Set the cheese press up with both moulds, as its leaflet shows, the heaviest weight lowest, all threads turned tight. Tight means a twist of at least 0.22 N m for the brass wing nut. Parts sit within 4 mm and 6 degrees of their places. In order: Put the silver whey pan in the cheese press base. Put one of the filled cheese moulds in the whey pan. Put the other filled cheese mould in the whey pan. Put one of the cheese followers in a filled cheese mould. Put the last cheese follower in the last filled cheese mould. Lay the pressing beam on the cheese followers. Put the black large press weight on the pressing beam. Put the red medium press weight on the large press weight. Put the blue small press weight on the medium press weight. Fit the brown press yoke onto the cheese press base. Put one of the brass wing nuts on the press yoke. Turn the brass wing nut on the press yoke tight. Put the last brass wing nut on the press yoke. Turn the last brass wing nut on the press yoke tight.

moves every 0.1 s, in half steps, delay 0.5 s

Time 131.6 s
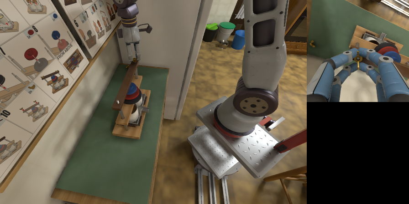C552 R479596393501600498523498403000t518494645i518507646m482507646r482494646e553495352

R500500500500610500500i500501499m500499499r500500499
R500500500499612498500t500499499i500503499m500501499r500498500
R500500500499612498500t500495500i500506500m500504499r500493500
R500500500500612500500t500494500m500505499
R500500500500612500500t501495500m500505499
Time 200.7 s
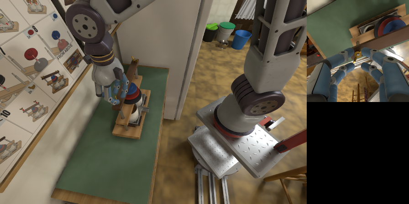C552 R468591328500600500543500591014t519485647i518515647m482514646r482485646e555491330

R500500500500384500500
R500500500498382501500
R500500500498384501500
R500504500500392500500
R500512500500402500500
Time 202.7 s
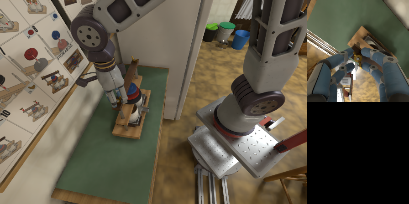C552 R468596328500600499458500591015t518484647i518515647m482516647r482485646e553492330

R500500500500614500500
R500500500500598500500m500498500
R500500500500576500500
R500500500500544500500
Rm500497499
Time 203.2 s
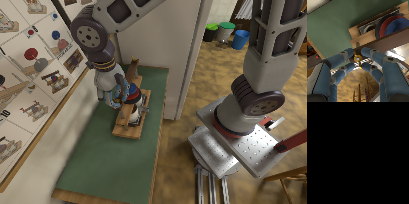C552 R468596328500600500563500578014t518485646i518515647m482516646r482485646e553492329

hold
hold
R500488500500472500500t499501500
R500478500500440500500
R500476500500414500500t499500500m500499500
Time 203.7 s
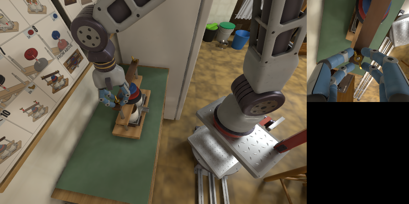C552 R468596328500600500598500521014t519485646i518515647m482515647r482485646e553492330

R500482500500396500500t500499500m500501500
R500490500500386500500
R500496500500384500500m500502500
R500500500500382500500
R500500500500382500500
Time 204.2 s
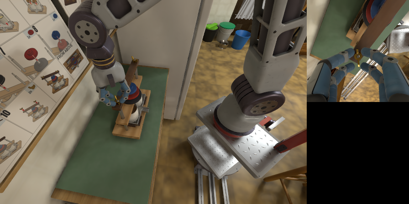C552 R468593328500600500587500549013t518486646i518515647m482513646r482485646e554492330

R500500500500382500500
R500500500500382500500
R500500500500382500500
R500500500498382501500
R500500500498382501500
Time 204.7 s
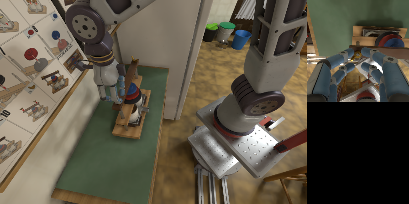C552 R468591328500600500499500600014t518485646i518515647m482515646r482485646e554491329

R500502500500384500500
R500506500500392500500
R500512500500404500500
R500520500500430500500
R500526500500466500500
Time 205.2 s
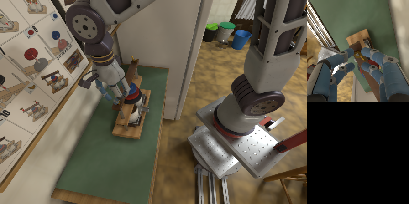C552 R468591328500600499410500544014t518485646i518515647m482515646r482485646e555491329

R500518500500528500500
R500508500500584500500
R500502500500612500500
R500500500500618500500
R500500500500618500500
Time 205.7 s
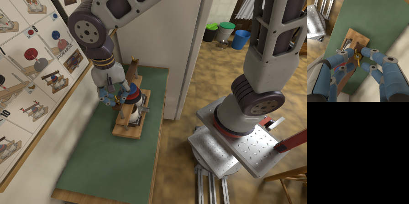C552 R468595328500600500407500464014t518485646i518515647m482515646r482485646e553492329

R500500500500618500500m500499500
R500500500500620500500
R500500500500620500500t501501500
R500500500499618498500m500498500
R500500500499618498500t501502500
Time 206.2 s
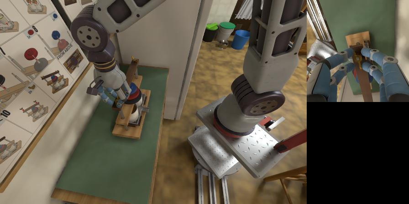C552 R468596328500600499410500545015t518484647i518515647m482516646r482485646e553492330

R500500500502620499500t500502500m500497500
R500500500502620499500
R500500500500618500500
R500500500500616500500
R500500500500600500500
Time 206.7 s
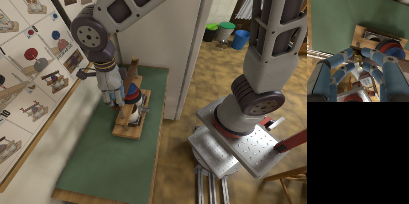C552 R468596328500600499500501600014t519484647i518515647m482516647r482485646e553492330

R500500500500576500500
R500500500500544500500
hold
Rt500501499
Rm500498499
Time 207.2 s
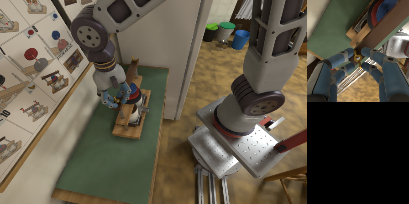C552 R468596328500600500589500546014t519485647i518515647m482515647r482485646e553492330

R500498500500494500500t499501499
R500490500500470500500
R500480500500442500500
R500476500500416500500t500499500m500500499
R500480500500398500500m500501500
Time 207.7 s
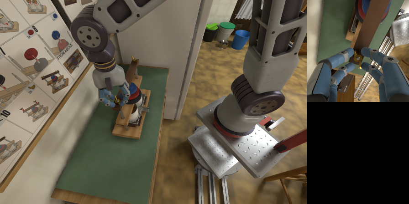C552 R468596328500600500598500521014t519485647i518515647m482515647r482485646e553492330

R500490500500388500500
R500498500500384500500
R500500500500382500500
R500500500500382500500
R500500500500382500500
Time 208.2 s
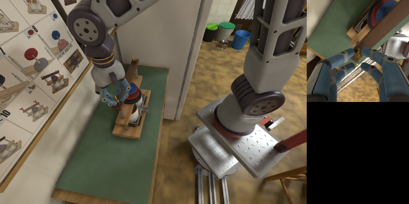C552 R468592328500600500576500565013t518485646i518515647m482513646r482485646e554492330

R500500500498382501500
R500500500498382501500
R500500500500384500500
R500500500500384500500
R500502500500384500500
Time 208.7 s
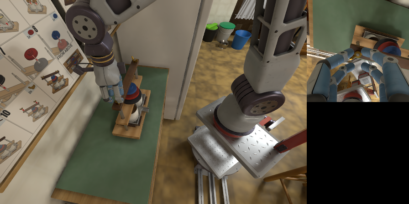C552 R468592328500600500478500597014t518485646i518515647m482514646r482485646e554491329

R500506500500390500500
R500512500500400500500
R500520500500422500500
R500526500500446500500
R500518500500472500500
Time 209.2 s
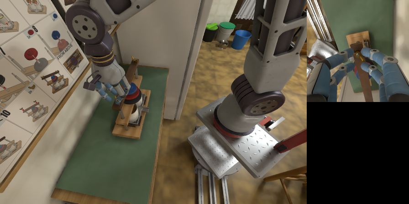C552 R468591328500600500403500525014t518485646i518515647m482514646r482485646e554491329

hold
hold
Rt500501500i500498500m500499500r500501500
R500502500t500504500i500495500m500496500r500505500
hold
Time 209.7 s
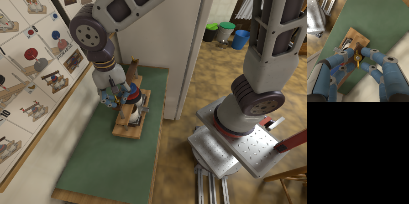C552 R468596328500600500411500454014t518485646i518515647m482514646r482485646e553492329

Rt500504500i500495500m500496500r500505500
Rt500504500i500495500m500496500r500505500
Rt500504500i500495500m500496500r500505500
Rt500504500i500498500m500496500r500505500
R500500500500504500500t500505498i500490496m500492497r500509496
R500500500500528500500t500518490i500472483m500473484r500527483
R500500500500558500500t501529480i500458467m500459468r500541468
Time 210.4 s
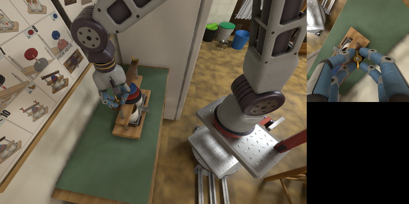C552 R468597328500600500412500453005t518489646i518510647m482511646r482489647e552492329

R500500500500584500500t501532476i500456462m500456462r500543463
R500498500500600500500t500531477i500457463m500456463r500542464
R500498500500606500500t500531478m500457465r500542465
R500496500500608500500t500530479
R500496500500608500500
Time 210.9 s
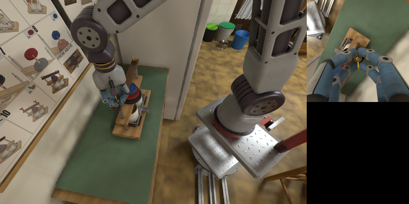C552 R468597328500600500406500466000t518492646i518506646m482508646r482494646e552492329

R500496500500608500500
R500496500500608500500
R500496500500608500500
R500496500500610500500
R500496500500610500500
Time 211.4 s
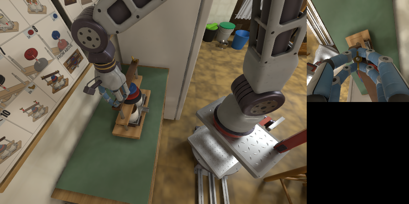C552 R468597328500600500417500556000t518493645i518506646m482507645r482494645e552492330

R500496500500608500500
R500496500499604498500
R499496498499582498500i500458465r500541466
R499496498500556500500t501532478i500460467m500455464r500539468
R500496500500530500500
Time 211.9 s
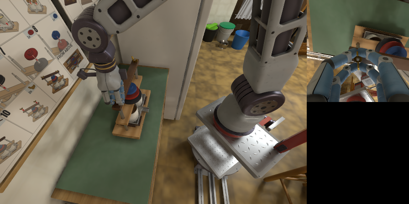C552 R468597328500600499504501600000t518493645i518506646m482507645r482494645e552492330

R500496500500514500500i500461468m500453463r500537470
hold
R500496500500504500500
R500496500500500500500t501527484i500469478m500462474r500530479
R500496500500480500500t500510496i500488494m500485494r500511494
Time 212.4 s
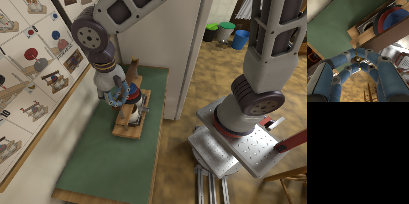C552 R468597328500600499569501573000t517490646i518503645m482510646r482497645e552492330

R499496498500462500500t500499500i500499500m500500501r500501500
R499498498500472500500i500499499m500501500r500501499
R500498500t500498500i500498498m500502500r500502498
Rt500498500i500497498m500502500r500502498
Rt500496500i500499498m500504500r500501498
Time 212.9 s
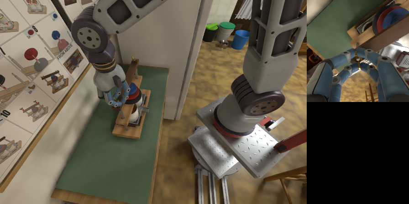C552 R468597328500600500567500574000t517491646i518504645m482510646r482496645e552492329

Rt500493501i500506499m500507500r500494499
Rt501491501i500512499m500508500r500487500
Ri500512500r500487501
Rt501498500i500507501r500492501
R502500499t500499500
R510486497t500497500i500504501m500504500r500496501
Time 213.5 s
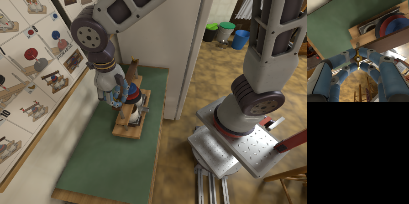C552 R467597328500600500555500584005t517488646i518509646m482512647r482492646e552492329

R521470494t500493500i500507500m500507500r500493500
R537456492t500490500i500510500m500510500r500490500
R553450490t500489500i500511500m500512500r500489500
R567446488t500489500i500512500m500512500r500488500
R573452486
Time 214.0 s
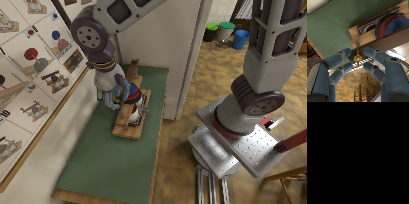C552 R468596328500600500555500584025t518480647i518520646m482520647r482480646e553492329

R563464489
R548476493
R526488497t500499500
hold
hold
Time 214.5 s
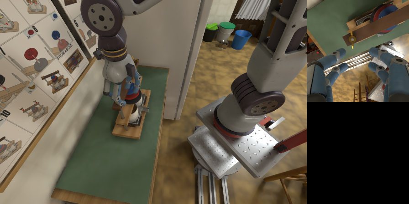C552 R479585326500600500555500584051t518466647i518533647m482533647r482467647e567487329

hold
hold
hold
hold
hold
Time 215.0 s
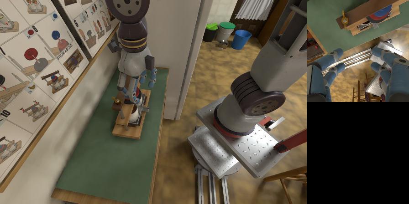C552 R490579324500600500555500584060t518462647i518538646m482537647r482462646e579485329

hold
hold
hold
hold
hold
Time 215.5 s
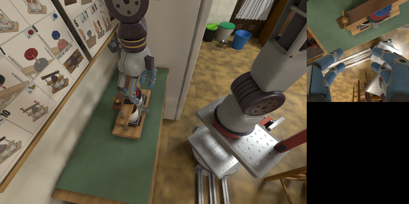C552 R490579324500600500555500584060t518462647i518538646m482537647r482462646e579485329

hold
hold
hold
hold
hold
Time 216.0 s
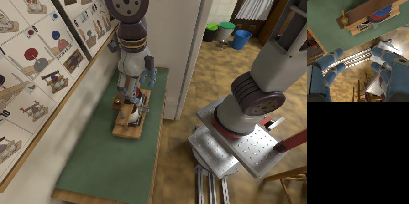C552 R490579324500600500555500584060t518462647i518538646m482537647r482462646e579485329

done
